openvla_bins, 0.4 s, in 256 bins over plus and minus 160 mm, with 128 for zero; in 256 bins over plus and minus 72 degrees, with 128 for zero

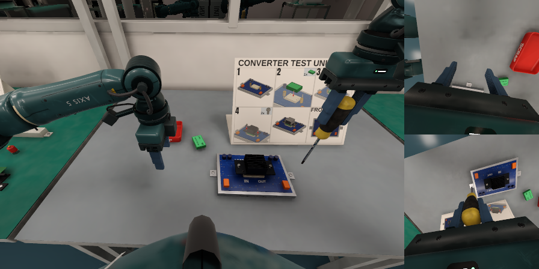R 272 -35 339, 0 73 68, -100 -4 4, 29. L -104 51 435, 0 73 68, 4 -68 73, 66. Base. Head 0 43. Camera 1251, 0 -73 -68

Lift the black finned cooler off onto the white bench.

190 148 121 128 135 134 0 198 124 132 128 128 128 153 128 128 128 128 128
